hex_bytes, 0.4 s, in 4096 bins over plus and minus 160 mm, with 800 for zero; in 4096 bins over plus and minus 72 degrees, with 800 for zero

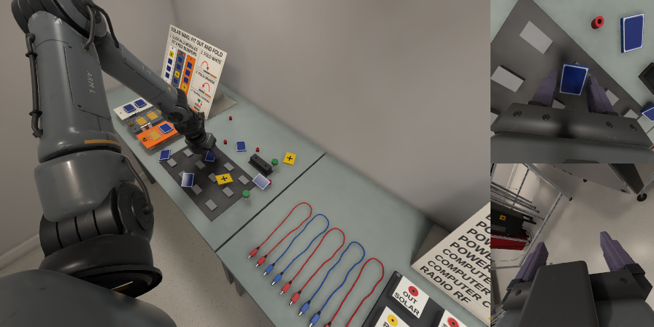R -465 514 -502, -68 59 -44, -13 49 86, 94. L -139 656 566, 21 96 19, 94 -15 -29, 51. Base. Head 72 52. Camera 1463, 0 78 62, 100 0 0

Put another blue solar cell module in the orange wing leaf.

8008008008008008000008008008008008008009BE800800800800800
